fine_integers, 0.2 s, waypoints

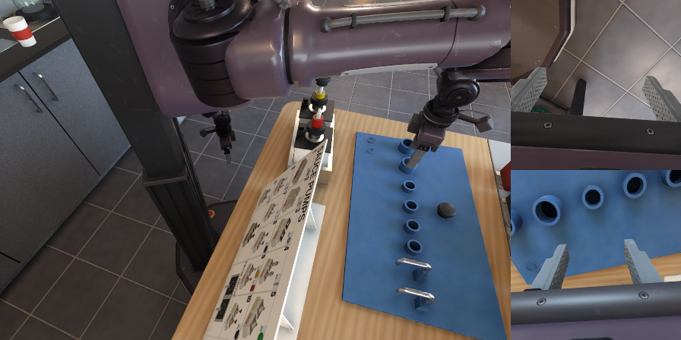R 540 -139 927, 0 0 -100, -60 -80 0, 62. L 60 330 544, 0 0 -100, 0 100 0, 110. Base. Camera 58 -538 1478, 9 62 -78, 98 -19 -3
53959,-13918,92709,-29807,9841,51,6216,6011,33028,54382,2,-31394,8,11000,0,0,0

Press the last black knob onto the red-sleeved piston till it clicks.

57247,-18767,89603,-29803,9862,-18,6216,6026,33025,54355,-1,-31407,-1,11000,-2,4,-2
